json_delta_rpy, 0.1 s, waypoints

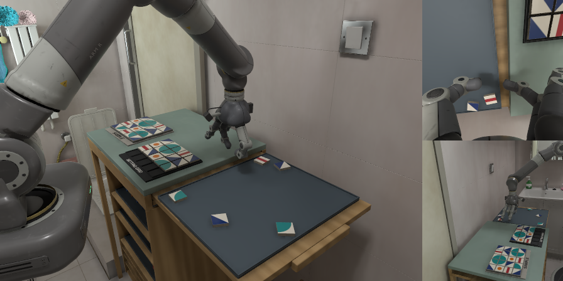R 576 291 904, -1 4 -100, -19 98 4, 41, tips 0 -33 158, 30 122 159, 0 31 160, -30 124 158. Base. Camera 285 -550 1341, 23 88 -41, 96 -27 -3

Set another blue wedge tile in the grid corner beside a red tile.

{"arm": {"position": {"x": 27.3, "y": -5.4, "z": -0.1}, "rotation": {"roll": 0.3, "pitch": -0.2, "yaw": 2.8}, "thumb": {"thumb_x": 0.0, "thumb_y": -0.3, "thumb_z": 0.1}, "index": {"index_x": 0.0, "index_y": 3.5, "index_z": -3.4}, "middle": {"middle_x": 0.0, "middle_y": -0.4, "middle_z": -0.1}, "ring": {"ring_x": 0.0, "ring_y": 1.9, "ring_z": -1.5}}, "base": {"forward": 0.1, "left": 0.0, "turn_left": 0.0}}
